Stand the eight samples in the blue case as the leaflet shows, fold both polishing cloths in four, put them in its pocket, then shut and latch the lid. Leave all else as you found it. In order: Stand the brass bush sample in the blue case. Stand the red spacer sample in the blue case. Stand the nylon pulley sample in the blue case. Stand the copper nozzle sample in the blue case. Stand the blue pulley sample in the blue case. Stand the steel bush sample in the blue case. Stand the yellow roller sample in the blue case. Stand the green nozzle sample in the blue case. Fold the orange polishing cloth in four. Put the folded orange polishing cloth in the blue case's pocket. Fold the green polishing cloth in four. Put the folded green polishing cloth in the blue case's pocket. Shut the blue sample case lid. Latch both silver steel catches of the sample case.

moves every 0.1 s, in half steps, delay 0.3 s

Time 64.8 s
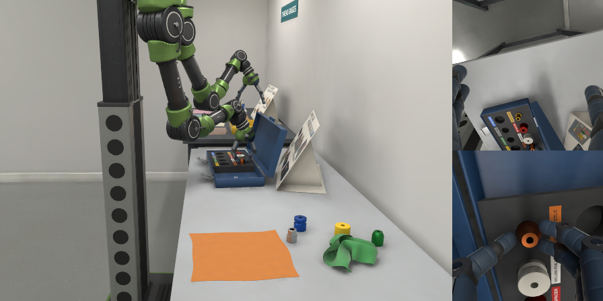C514 R519621691492600494401492488026t500477645i512522647m488519647e460571618 L533567799500600500596501473126t500575645i512426647m488426647e475561746

hold
R498490498t500495500i500505500m500505500
R498476498t500488501i500511500m500511500
R498452498
R498432494
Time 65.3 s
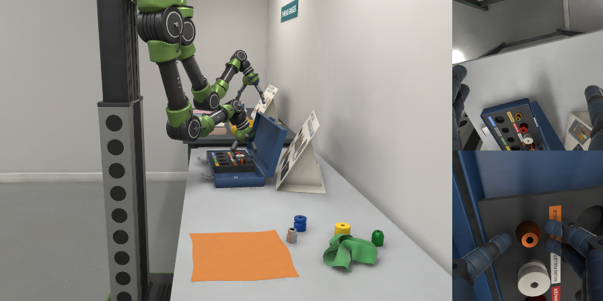C514 R519621690492600494401492488038t500472645i512527646m488527647e460571618 L533567799500600500596501473126t500575645i512426647m488426647e475561746

R498422472500506498500t500497500
R500426444500512498500
R500448412500516496500i500501500m500501500
R499470390502520496500
R499488378502522496500
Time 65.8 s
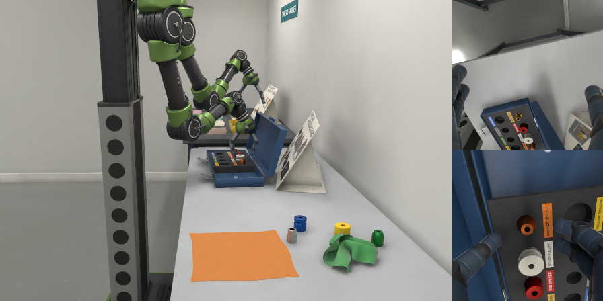C514 R519608686493600495401493491059t500461646i512537646m488537647e460571617 L533567799500600500596501473126t500575645i512426647m488426647e475561746

R499494374502524496500
R501496374500524496500
R499498374500524496500
R499498374500524496500
R499498372500524496500
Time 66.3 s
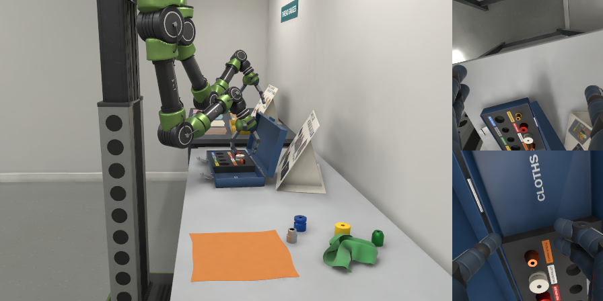C514 R520605664495600497400495505059t500461646i512537646m488537647e452575603 L533567799500600500596501473126t500575645i512426647m488426647e475561746

R503498372500524496500
R505498374502524496500
R509498374502524494500
R513498376500524494500
R519500376500524496500
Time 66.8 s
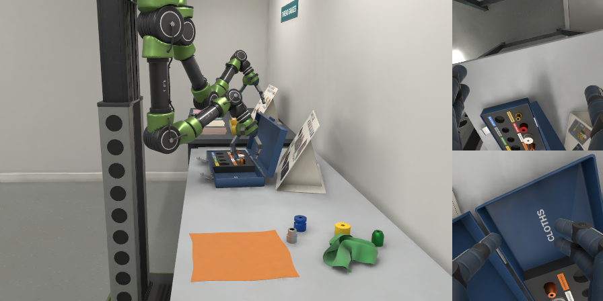C514 R520605639497600499402497522059t500461646i512537646m488537647e441575591 L533567799500600500596500473126t500575645i512426647m488426647e475561746

R523500376500524498500
R527502376500526498500
R531500378500528498500
R535502380500530500500
R541502380500530500500
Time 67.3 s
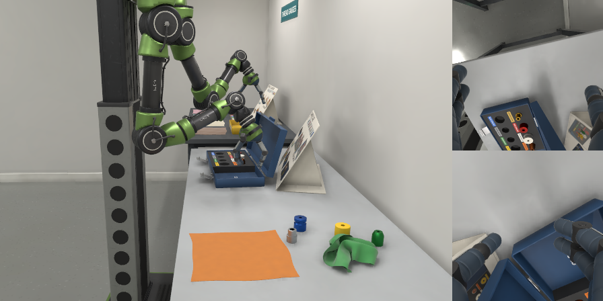C514 R524605614499600501407499538059t500461646i512537646m488537647e432575589 L533567799500600500596500473126t500575645i512426647m488426647e475561746

R545502382500528502500
R549502382500528502500
R549502384500528502500
R551502384498528500500
R551502384498526500500
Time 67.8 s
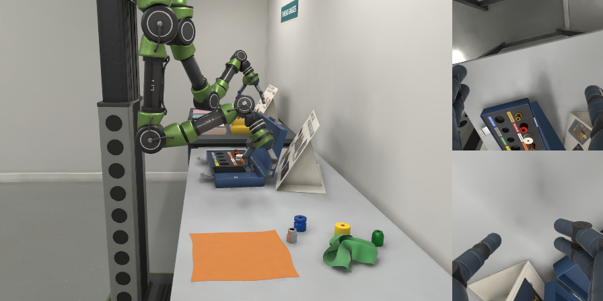C514 R532605591498600502417497556059t500461646i512537646m488537647e436575593 L533567799500600500596500473126t500575645i512426647m488426647e475561746

R551502384500526500500
R551502382500528500500
R551502382500528500500
R551502384500528502500
R549502384500528502500
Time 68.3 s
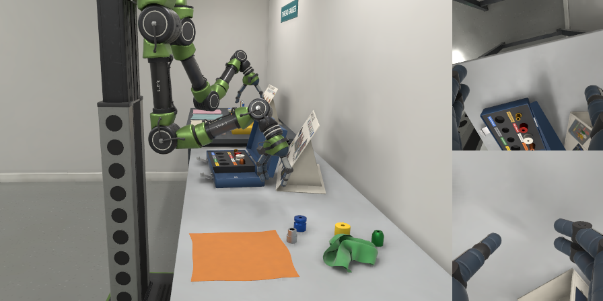C514 R543606568498600503429496570059t500461646i512537646m488537647e450575593 L533567799500600500596500473126t500575645i512426647m488426647e475561746

R549502386500530502500
R547508390500530500500
R541530404500524500500
R532556422500516500500
R520576448
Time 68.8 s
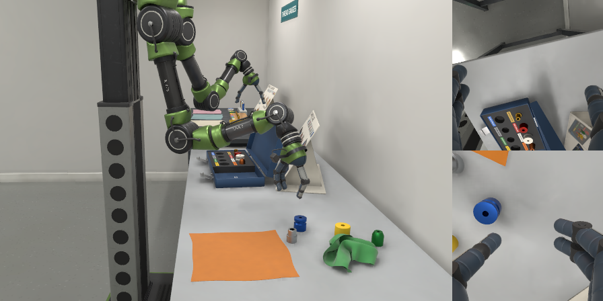C514 R553607545497600505445495583059t500461646i512537646m488537647e466573586 L533567799500600500596501473126t500575645i512426647m488426647e475561746

R510584472
R502572488
R498554498
R498530500
R498514500
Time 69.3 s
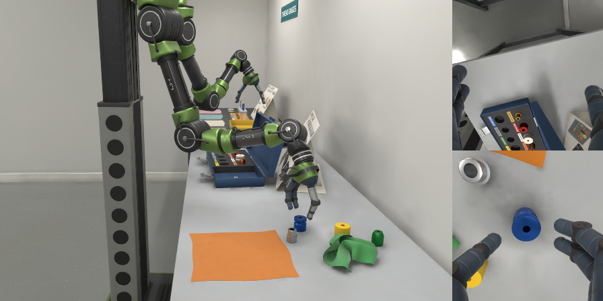C514 R558621534497600505451494587059t500461646i512537646m488537647e472571582 L533567799500600500596501473126t500575645i512426647m488426647e475561746

hold
hold
hold
Rt500504500i500496500m500496500
Rt500505500i500495500m500495500
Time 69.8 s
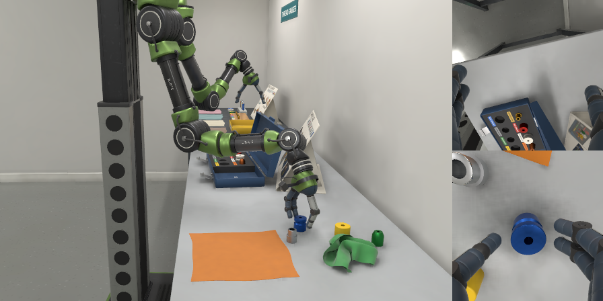C514 R558625535497600505451495587059t500461646i512537646m488537647e471571582 L533567799500600500596501473126t500575645i512426647m488426647e475561746

Rt500505500m500495500
Rt500505500i500495500m500495500
Rt500505500i500495500m500495500
Rt500506500i500495500m500495500
Rt500506500i500495500m500495500
Rt500506500i500495500m500495500
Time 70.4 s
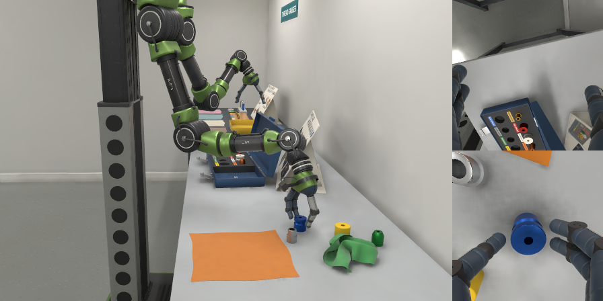C514 R558625535497600505451495587046t500468646i512531646m488531647e471571582 L533567799500600500596501473126t500575645i512426647m488426647e475561746

Rt500506500i500495500m500495500
Rt500506500i500495500m500495500
Rt500501500i500495500m500495500
Rt500503499i500498500m500498500
Rt500508497i500495498m500495498
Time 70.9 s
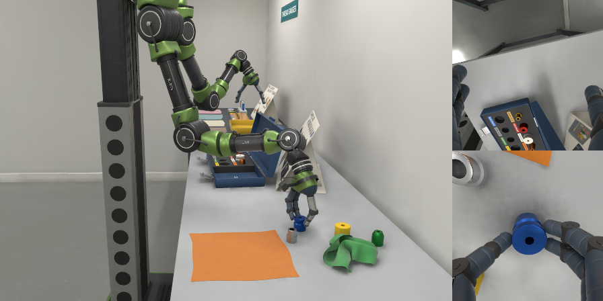C514 R558624535498600505451495587032t500475646i512525647m488524647e471571582 L533567799500600500596501473126t500575645i512426647m488426647e475561746

Rt500514495i500492497m500492497
Rt500515495i500490497m500490497
hold
hold
R498488500t500513496 L494498502
R498476500 L492496506498498500500
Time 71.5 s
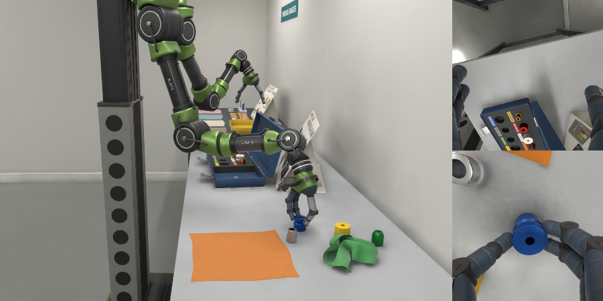C514 R558625535497600505451495587030t500477645i512524646m488523647e471571582 L533567799500600500596501473126t500575645i512426647m488426647e475561746

R498450500 L486494512498496500500
R496428502 L480494520496494500500
R490408516 L474494526494494500500
R480404534500498500500 L470492532494492500500
R466426560500488500500 L468492536492492500500
R454454578498476500500 L468490536492490500500
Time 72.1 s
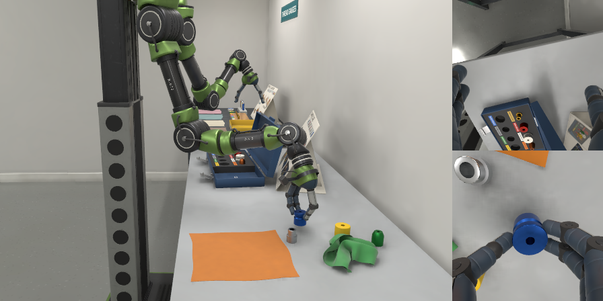C514 R557617535498600505451495587030t500477645i512524646m488523647e471571582 L531567801500600499597500476126t500575645i512426647m488426647e475560748

R445478596498470500500 L468490536492490502500
R439490604498468498500 L468490536494490502500
R437496608500468498500 L468490536494490502500
R437498610500468498500 L468490536494492500500
R437498610500470500500 L468490536492492500500
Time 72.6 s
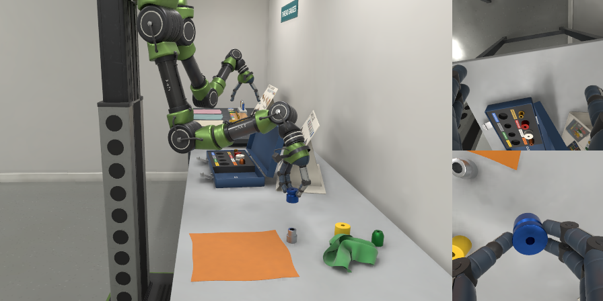C514 R550605549498600503440496580030t500477645i512524646m488523647e461574589 L525565808499600493598500482126t500575645i512426647m488426647e473557753

R437500612500470500500 L468490536492492500500
R437500610500470500500 L468490536492490500500
R437500610502470498500 L466490534494490500500
R437498610502470498500 L466490534494490500500
R437498610500470498500 L466490534494490502500
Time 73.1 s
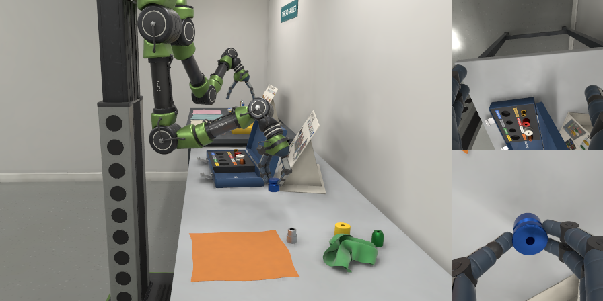C514 R538605572498600501425498566030t500477645i512524646m488523647e443576594 L520564816499599488599499488126t500575645i512426647m488426647e471554759

R437498610500470500500 L468490534494490502500
R437500612500470500500 L468490534492492502500
R441500612500470500500 L472490532494492500500
R443500614502470500500 L474490530494492500500
R447500616502470498500 L478494522
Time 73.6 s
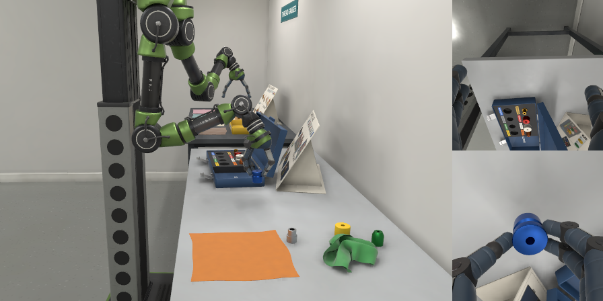C514 R526605594499600500412499548030t500477645i512524646m488523647e428574591 L513562823499599483600500495126t500575645i512426647m488426647e469550765

R451500618502472500500 L484494514498496500500
R455498620502476500500
R459498622502482502500
R463498624502484502500
R467498624502486502500
